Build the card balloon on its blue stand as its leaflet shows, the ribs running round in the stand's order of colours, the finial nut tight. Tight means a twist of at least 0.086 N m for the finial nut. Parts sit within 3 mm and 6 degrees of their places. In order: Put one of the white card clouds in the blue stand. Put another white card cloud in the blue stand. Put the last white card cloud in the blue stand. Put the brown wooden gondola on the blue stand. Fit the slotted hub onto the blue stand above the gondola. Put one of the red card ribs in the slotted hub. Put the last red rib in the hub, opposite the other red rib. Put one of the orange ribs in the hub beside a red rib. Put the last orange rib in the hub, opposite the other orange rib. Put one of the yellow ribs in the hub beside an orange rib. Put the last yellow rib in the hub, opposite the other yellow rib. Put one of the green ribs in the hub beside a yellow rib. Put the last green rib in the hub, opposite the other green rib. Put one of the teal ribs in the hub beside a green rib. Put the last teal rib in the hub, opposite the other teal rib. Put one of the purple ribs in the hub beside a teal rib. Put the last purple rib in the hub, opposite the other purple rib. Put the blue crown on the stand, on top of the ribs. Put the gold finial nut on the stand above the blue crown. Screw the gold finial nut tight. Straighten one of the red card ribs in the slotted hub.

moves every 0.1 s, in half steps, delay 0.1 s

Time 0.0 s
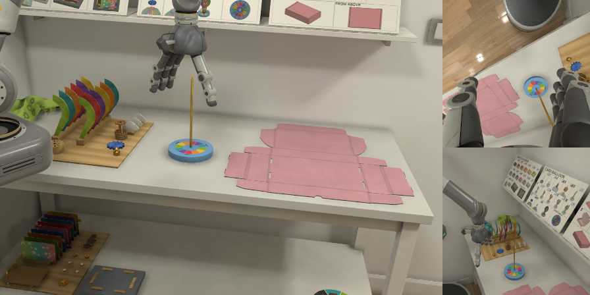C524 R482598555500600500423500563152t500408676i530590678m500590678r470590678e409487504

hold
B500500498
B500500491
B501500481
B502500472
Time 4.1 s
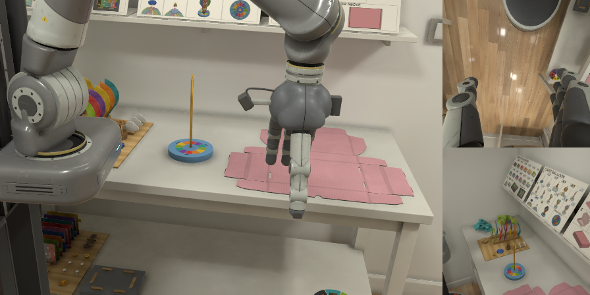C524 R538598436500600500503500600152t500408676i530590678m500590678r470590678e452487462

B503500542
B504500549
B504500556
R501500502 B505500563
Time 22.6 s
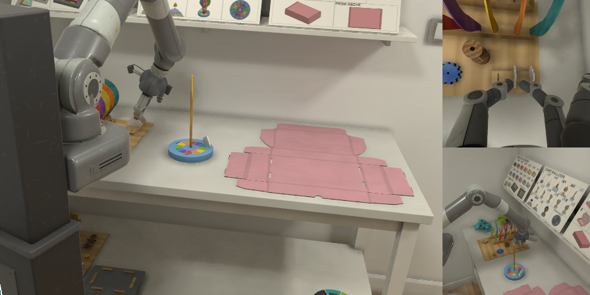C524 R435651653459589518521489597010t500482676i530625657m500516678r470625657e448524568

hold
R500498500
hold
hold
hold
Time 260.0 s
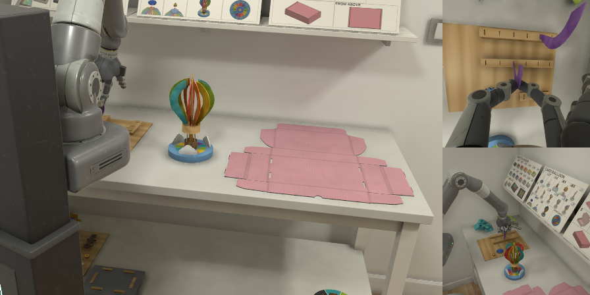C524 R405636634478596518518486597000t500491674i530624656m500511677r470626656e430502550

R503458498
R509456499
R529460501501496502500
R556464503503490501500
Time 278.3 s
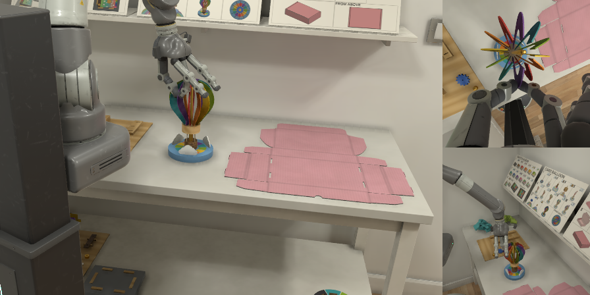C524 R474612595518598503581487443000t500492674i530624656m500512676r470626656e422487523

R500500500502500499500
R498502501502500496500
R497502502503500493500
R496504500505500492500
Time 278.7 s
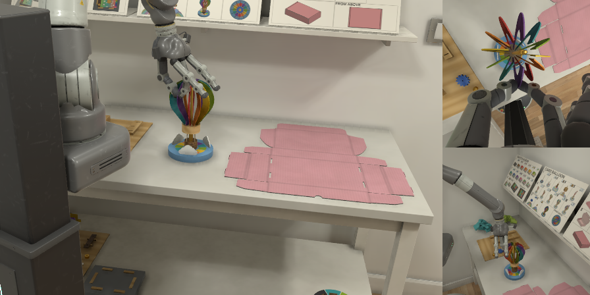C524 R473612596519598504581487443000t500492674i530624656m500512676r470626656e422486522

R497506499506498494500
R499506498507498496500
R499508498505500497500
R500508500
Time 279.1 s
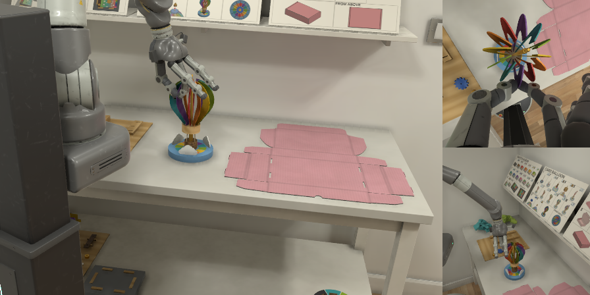C524 R473613596523597508581485443000t500492674i530624656m500512676r470626656e421486520

R500508500502500499500
R502510499502500499500
hold
R501504502
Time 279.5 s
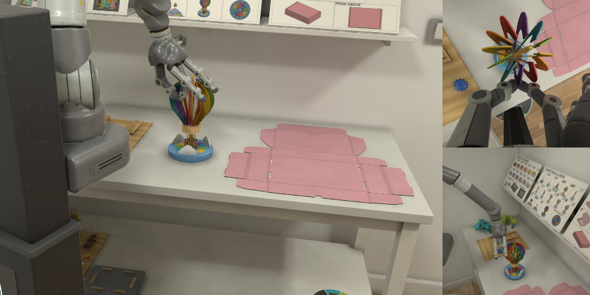C524 R473615596524597510581485442000t500492674i530624656m500512676r470626656e420486521

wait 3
Rt500506497m500493497
Rt500501500m500499500
Rt500499500m500501500
Rm500499500
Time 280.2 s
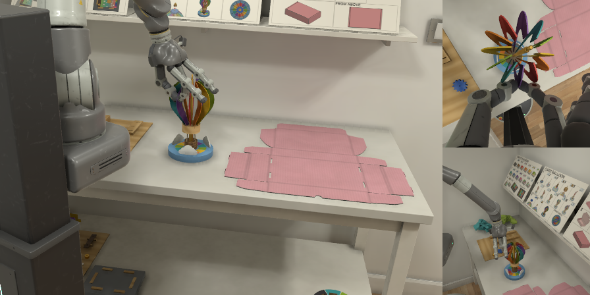C524 R473615596524596510580485442000t500492674i530624656m500513677r470626656e420486521

hold
hold
Rm500499500
Rm500499499
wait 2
R490494485
R483486473t500500499
R484484475
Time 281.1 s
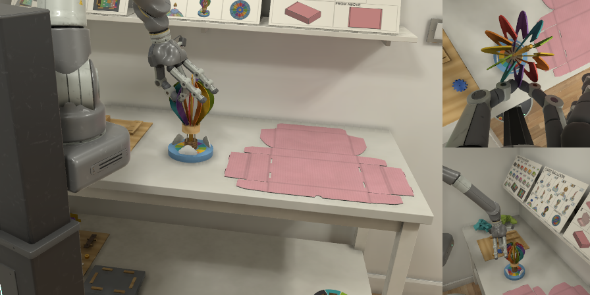C524 R472615595525596510580485442000t500491674i530624656m500514677r470626656e421486520

R489488483t500497500
R494494494t500495502m500500501r500499501
Rt500494502
Rt500495502m500501501
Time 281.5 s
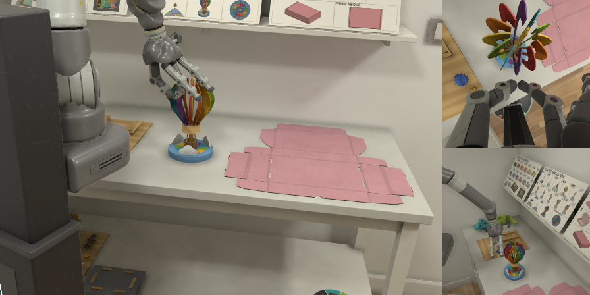C524 R470612591525596510581486442001t500489674i530624656m500513676r470626656e422484513

Rm500501501
R500500500500498500500
R497494499502490499500
R496490500502476499500
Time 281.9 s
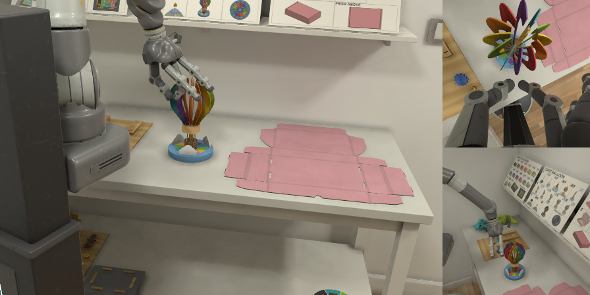C524 R469612591524596510581485443006t500484675i530624656m500514678r470625657e422484513

R491484501502460499500
R490480504502448499500
R489480505503440498500
R488480507504436500500
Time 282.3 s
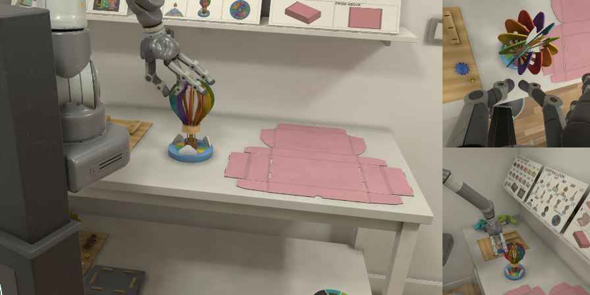C524 R468609591522596518594485468007t500484675i530624656m500514678r470625657e425482506

R491482508503440501500
R494484509503444501500
R495488510503446501500
R496490512504448502500
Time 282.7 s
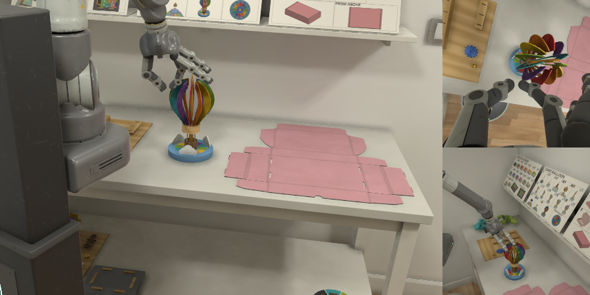C524 R465605594511595528598485513007t500484675i530624656m500514678r470625657e428482499

R497492514504450502500
R499492513504452502500
R499494513502452503500
R497496514502450503500
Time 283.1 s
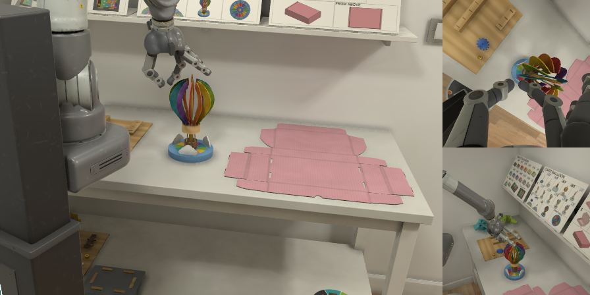C524 R464603596498595532586485548007t500484675i530624656m500514678r470625657e428482501

R498498515502446503500
R497498518502440503500
R496500519500436504500e512514561
R497502521500434504500
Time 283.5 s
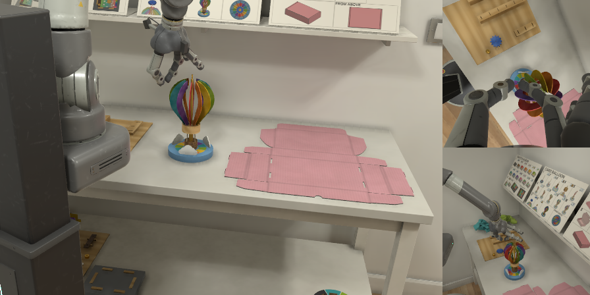C524 R463602600483594530559486579007t500484675i530624656m500514678r470625657e428483511

R497504521499434506500
R495504522499432506500
R493504523499432506500
R495504522499432506500
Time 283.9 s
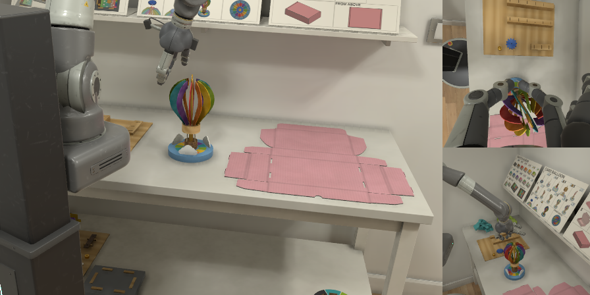C524 R462603604468593516513487598007t500484675i530624656m500514678r470625657e432488526

R495504522496432505500
R493506523495432503500
R492506524497432502500
R491506523497434502500
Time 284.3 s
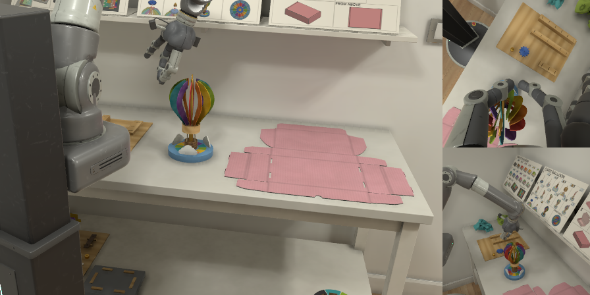C524 R460604609462592495462489592007t500484675i530624656m500514678r470625657e436495540

R492506521495434503500e505538553
R492508521495432503500
R492510521494432502500
R496510519494434499500
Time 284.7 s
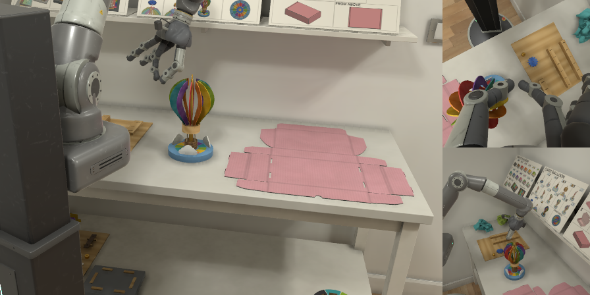C524 R458605613468591473421490561007t500484675i530624656m500514678r470625657e438503551

R497510518494434499500
R497512518494432499500
R499514517494432499500
R501516513496432498500e473516522
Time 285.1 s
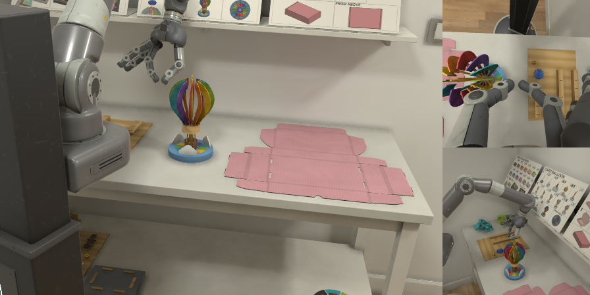C524 R458607617487590458401492513007t500484675i530624656m500514678r470625657e437510559

R503516512496434498500
R505516511495434496500
R505518511495434496500
R505520511497434495500
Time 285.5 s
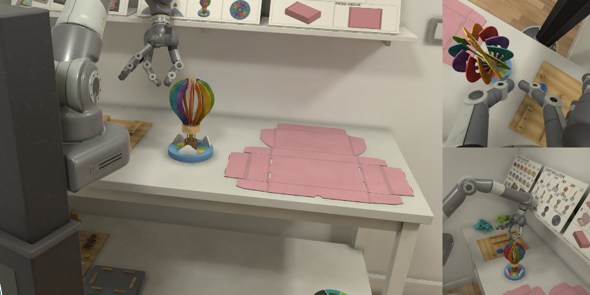C524 R460611620512588454408493463007t500484675i530624656m500514678r470625657e432513562

R506518510497440495500
R509518506497450495500
R516518499498464497500
R521516492499478498500
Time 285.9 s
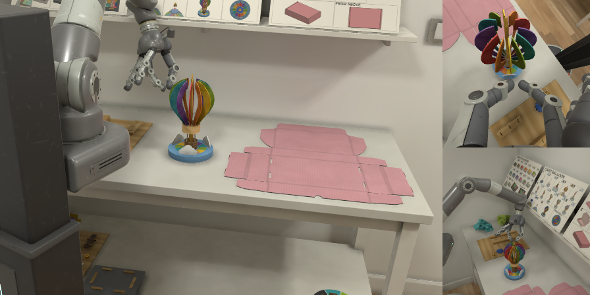C524 R462615622534586462433493426007t500484675i530624656m500514678r470625657e428511561

R525512487499490498500
R522508486
R516506488
R511504491
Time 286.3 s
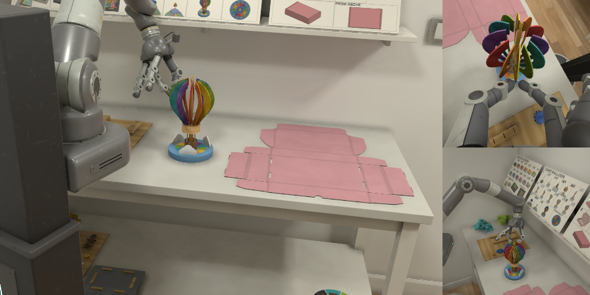C524 R467618620539585465441493419007t500484675i530624656m500514678r470625657e429510560

R507502496
hold
hold
hold
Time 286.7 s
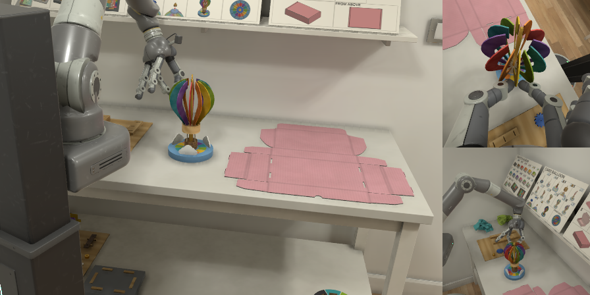C524 R468619619539585465441493419007t500484675i530624656m500514678r470625657e430509559

hold
R503500501
R504500502
R502500503
hold
R501500502
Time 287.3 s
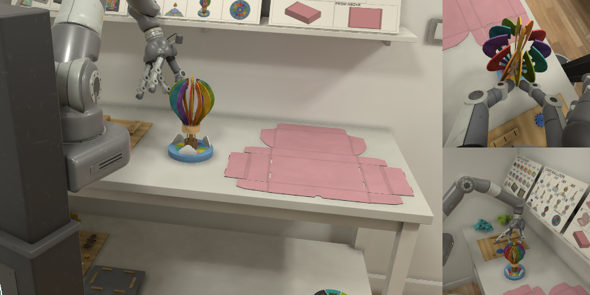C524 R469619620539585465441493419007t500484675i530624656m500514678r470625657e430510560

hold
hold
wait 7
R486494509
R475488516
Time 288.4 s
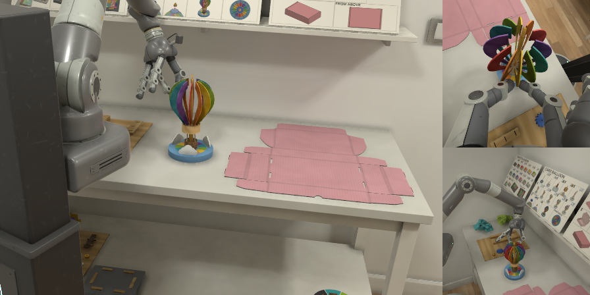C524 R469619620539585465441493419007t500484675i530624656m500514678r470625657e430510560

R468482520501502502500
R472482520504504502500
R490488518507514507500
R507496515510524512500
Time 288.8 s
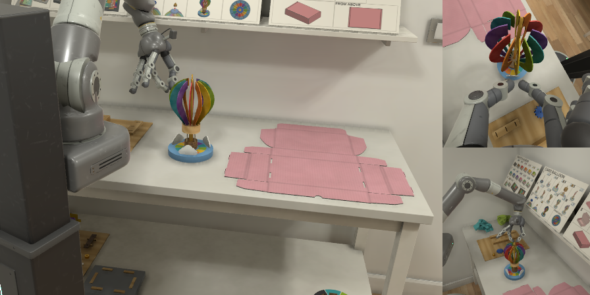C524 R463615624537586465440494420007t500484675i530624656m500514678r470625657e428511560

R525504513515532516500
R534508512522540519500
R534508512523540518500
R531506511524536516500
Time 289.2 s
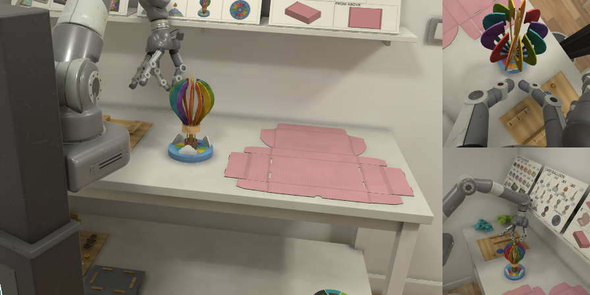C524 R466616627519593469423494436007t500484675i530624656m500514678r470625657e436511560

R525502510519530512500
R523496507513522509500
R521500496506514506500e509496492
R520506483502506503500
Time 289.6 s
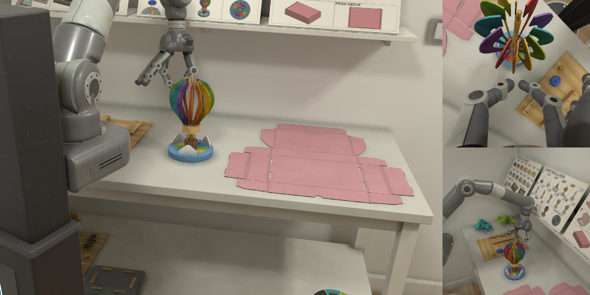C524 R471617630505598479411494454007t500484675i530624656m500514678r470625657e443510557

R514506477501502502500
R512504478
R508506483
R506504491
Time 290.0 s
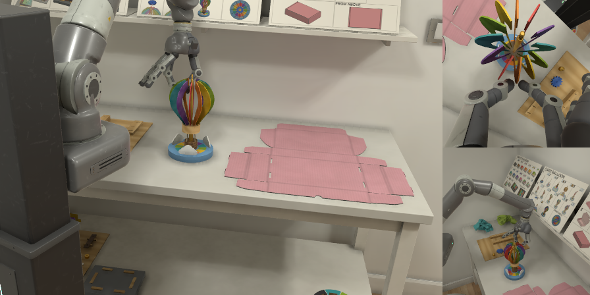C524 R475618626502598480410493457007t500484675i530624656m500514678r470625657e444508555

R502502496
hold
hold
hold
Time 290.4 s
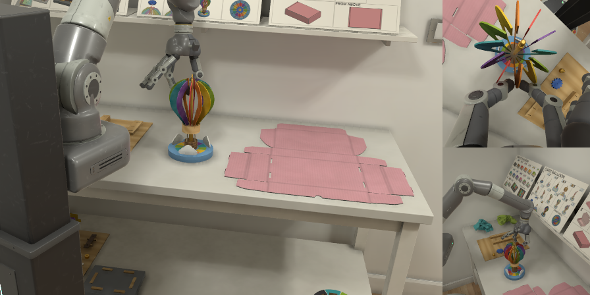C524 R475619624502598480410493457007t500484675i530624656m500514678r470625657e444508555

R503500501
R506500501
R506500501
hold
R503500501
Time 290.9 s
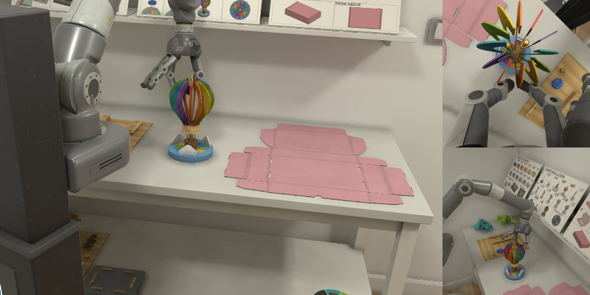C524 R476619625502598480410493457007t500484675i530624656m500514678r470625657e444508555

hold
hold
hold
R492492514
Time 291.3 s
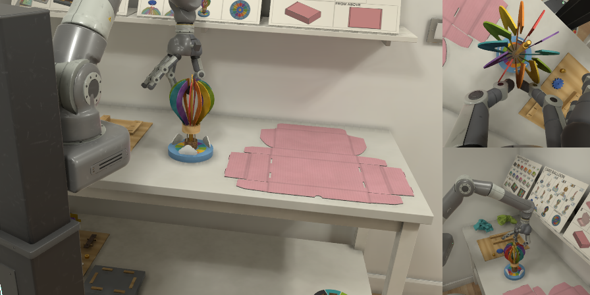C524 R477619625502598480410493457007t500484675i530624656m500514678r470625657e445508555

R484488527
R486494518
R494502502500502500500
R504504488
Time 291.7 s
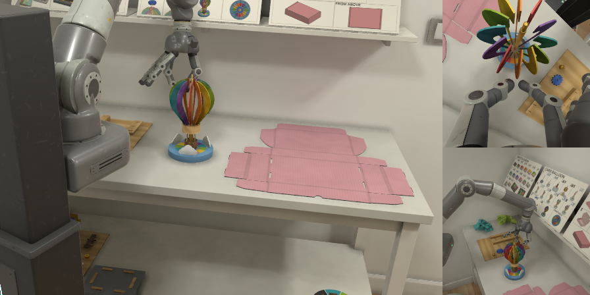C524 R474617628502598479410493457007t500484675i530624656m500514678r470625657e444510557

R509504480
R508506483
R505504490
R503502493
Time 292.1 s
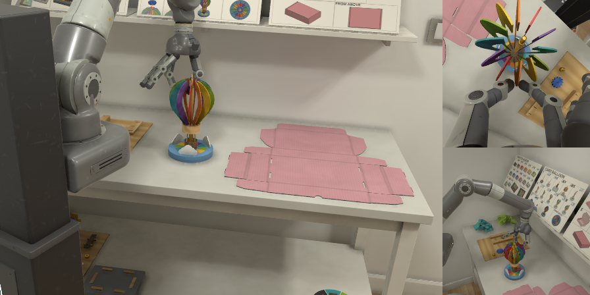C524 R476618625502598480409493458007t500484675i530624656m500514678r470625657e444508555

hold
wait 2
R501500502
R504500502
R506500501
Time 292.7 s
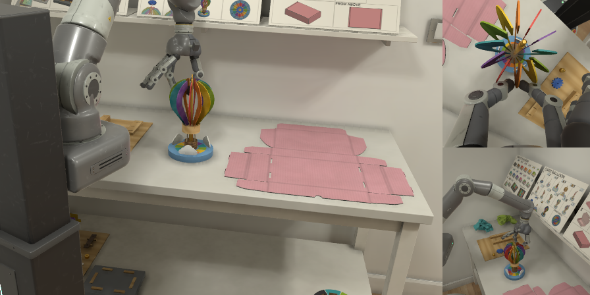C524 R476618625502598480409493458007t500484675i530624656m500514678r470625657e444508555

R506500501
hold
hold
hold
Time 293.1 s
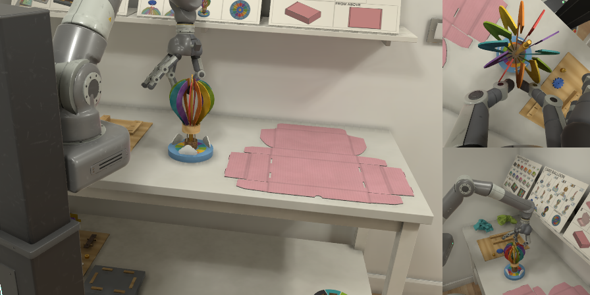C524 R477619625502598480409493458007t500484675i530624656m500514678r470625657e445509555

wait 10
R492494514
R485488528
R480486529499498498500
R478490521499494498500
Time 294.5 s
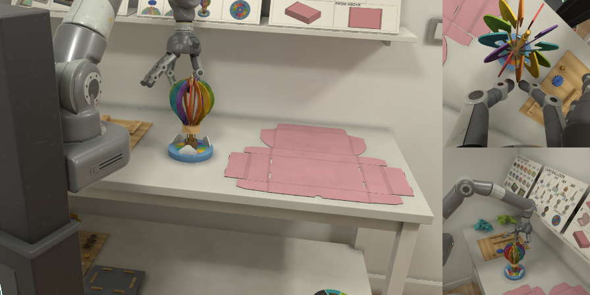C524 R475617628502598480410493458007t500484675i530624656m500514678r470625657e444510557

R475496506498488497500
R475504494493482493500
R471504488485472488500
R467502485480464484500
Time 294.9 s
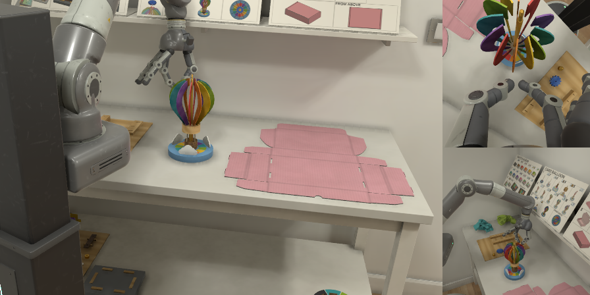C524 R470616630507597477413495451007t500484675i530624656m500514678r470625657e441510558

R467498481477462482500
R468498480477462482500
R477500482481468481500
R488502481486476485500
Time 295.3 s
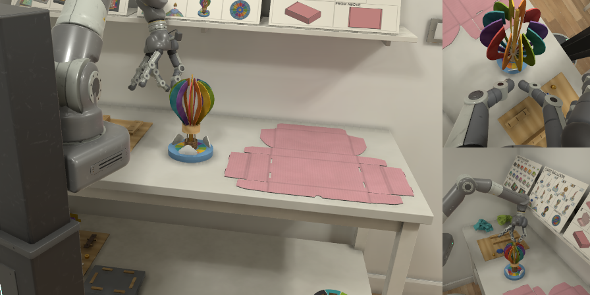C524 R464616626527591467430495429007t500484675i530624656m500514678r470625657e432511560

R506506480490486492500
R521510477495494496500
R526510481
R521508484
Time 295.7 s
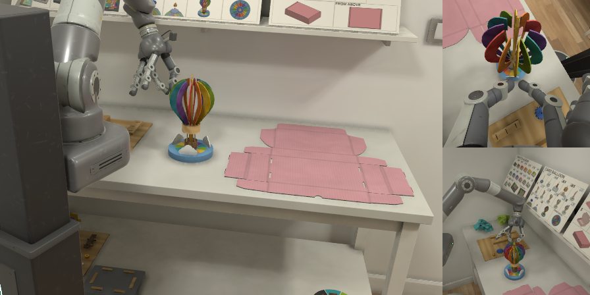C524 R465617621538586465439494421007t500484675i530624656m500514678r470625657e428510560

R512504490
R508504495
R505502497
hold
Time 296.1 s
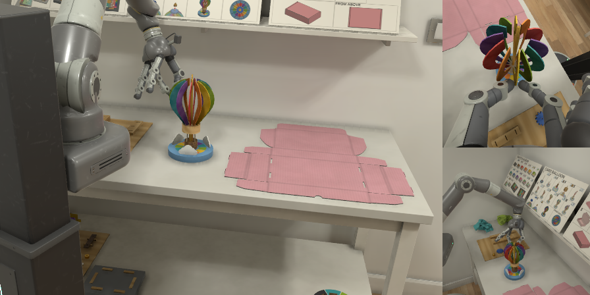C524 R468619619538586465439495421007t500484675i530624656m500514678r470625657e430509559

hold
R502500503
R503500505
R505500504
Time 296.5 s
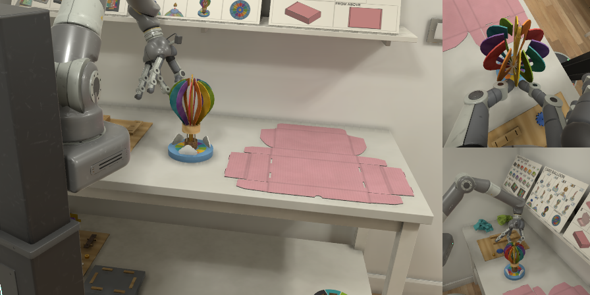C524 R468619619538586465439494421007t500484675i530624656m500514678r470625657e430509559

R505500504
hold
hold
hold
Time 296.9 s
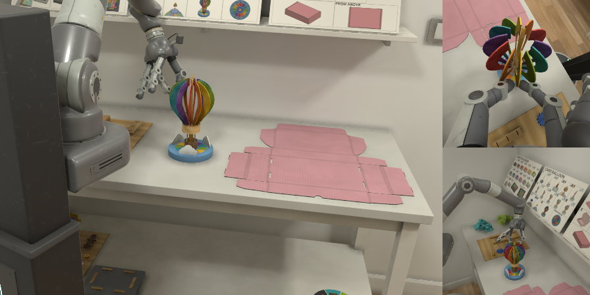C524 R469619620538586465439494421007t500484675i530624656m500514678r470625657e430510560

R500498500
hold
R492496505
R480492513
R473484517499502498500
R472478515499506498500
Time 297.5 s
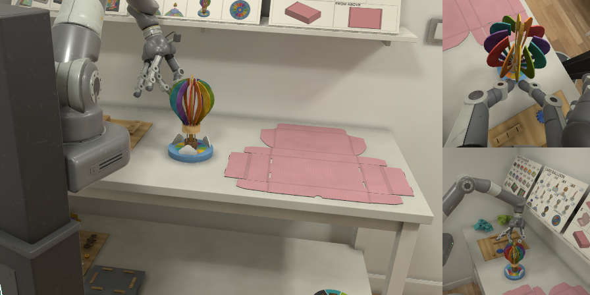C524 R466617622538585465439495421007t500484675i530624656m500514678r470625657e430510560

R478474507500518500500
R488470496499532498500
R496466486499546498500
R501462478499558498500
